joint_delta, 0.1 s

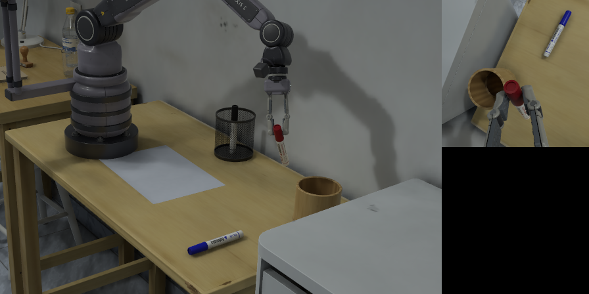R joints -13 53 66 -21 46 76, 617 94 244, 34 -18 -92, -74 -65 -14, 18. Camera 1698 -910 820, -72 57 -39, 60 80 4

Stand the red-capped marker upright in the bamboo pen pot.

R449529429300505575483
